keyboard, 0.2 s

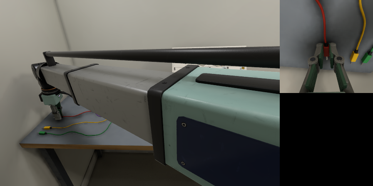R -408 398 502, -8 100 -1, 12 0 -99, 11. Base. Camera 421, -2 49 87, 100 3 0

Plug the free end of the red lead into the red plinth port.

> d6 r20 w7 e6 x11
